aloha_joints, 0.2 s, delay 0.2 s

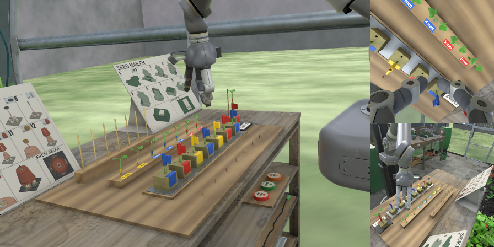R joints -5 39 -33 88 1 66 -12, 640 -215 159, 2 -9 -100, 78 -62 7, 14, tips 0 -20 176, 30 123 159, 0 17 178, -30 123 159. Torso joints 813. Camera -17 679 381, 62 -74 -26, -78 -62 -8
[-0.084, 0.682, -0.584, 1.535, 0.019, 1.156, -0.203, 0.09, 0.000, -0.020, 0.176, 0.030, 0.123, 0.159, 0.000, 0.017, 0.178, -0.030, 0.123, 0.159, 0.813]

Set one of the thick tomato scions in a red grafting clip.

[-0.117, 0.856, -0.749, 1.319, 0.066, 1.419, 0.382, 0.09, 0.000, -0.020, 0.176, 0.030, 0.125, 0.156, 0.000, 0.017, 0.178, -0.030, 0.125, 0.156, 0.813]
